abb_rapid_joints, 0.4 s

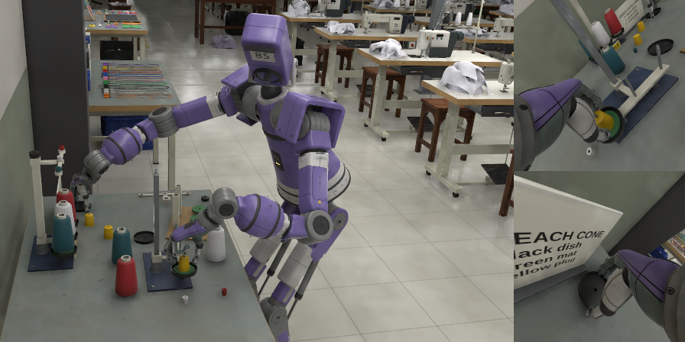R joints 90 37 -83 51 40 -76 105, 609 -417 14, 0 0 -100, 20 -98 0, 68, tips 15 5 124, 24 89 125, 6 89 125, -10 41 59. L joints 40 33 -8 110 46 -77 -14, 504 219 89, 5 0 -100, -83 56 -4, 42, tips 15 -18 124, 24 -75 125, 6 -75 126, -10 -40 66. Torso joints 425. Base. Camera 1189 1596 985, -52 -77 -37, -84 53 6
T_ROB_R: MoveAbsJ [90.0,36.8,-82.8,50.8,40.5,-76.1,104.9], vmax, fine, tool0;
T_ROB_R: g_MoveTo 68.5;
T_ROB_R: Set_thumb [14.7,5.4,124.4];
T_ROB_R: Set_index [23.7,88.8,125.2];
T_ROB_R: Set_middle [5.9,88.9,125.2];
T_ROB_R: Set_ring [-10.4,41.3,59.3];
T_ROB_L: MoveAbsJ [39.8,33.2,-7.8,110.0,46.4,-76.9,-14.5], vmax, fine, tool0;
T_ROB_L: g_MoveTo 42.0;
T_ROB_L: Set_thumb [15.0,-18.0,124.2];
T_ROB_L: Set_index [23.8,-74.8,125.1];
T_ROB_L: Set_middle [6.3,-75.1,125.5];
T_ROB_L: Set_ring [-9.8,-39.8,65.6];
Set_torso [425.4];
Set_base [0.0,0.0,0.0];

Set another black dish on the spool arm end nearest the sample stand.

T_ROB_R: MoveAbsJ [91.0,42.2,-82.6,63.2,40.1,-80.3,105.7], vmax, fine, tool0;
T_ROB_R: g_MoveTo 53.5;
T_ROB_R: Set_thumb [15.2,20.9,124.2];
T_ROB_R: Set_index [22.9,80.5,125.2];
T_ROB_R: Set_middle [6.0,79.8,124.9];
T_ROB_R: Set_ring [-10.4,42.4,56.4];
T_ROB_L: MoveAbsJ [44.7,33.1,-7.6,111.7,47.5,-83.4,-11.8], vmax, fine, tool0;
T_ROB_L: g_MoveTo 41.6;
T_ROB_L: Set_thumb [15.2,-18.1,124.3];
T_ROB_L: Set_index [23.7,-74.1,125.0];
T_ROB_L: Set_middle [6.2,-74.7,125.5];
T_ROB_L: Set_ring [-9.9,-39.8,65.7];
Set_base [0.1,0.1,0.0];
